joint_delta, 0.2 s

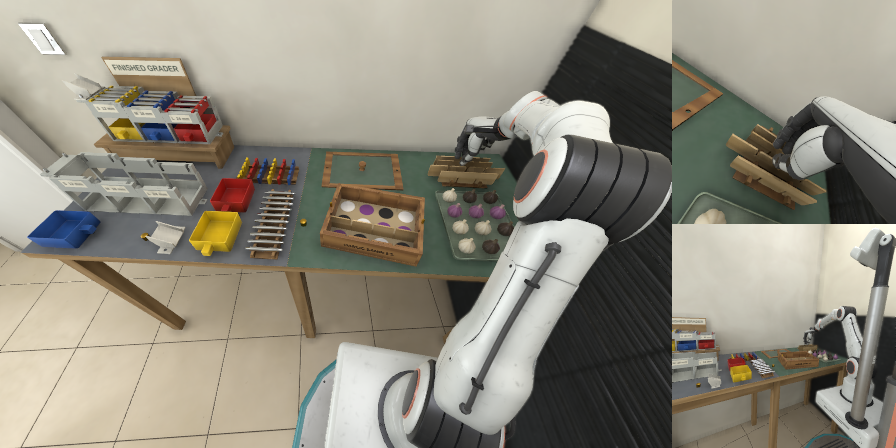R joints 18 29 80 22 37 -53, 806 -155 94, 14 1 -99, 99 8 14, 8, tips 21 52 177, 33 81 178, 9 81 178, -14 58 94, -30 55 84. Torso joints 373. Base. Camera 18 168 614, 63 10 -77, 16 -99 0

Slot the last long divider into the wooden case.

R501503511516486489499t500500500m500500500r500500500l500500500 B500500500
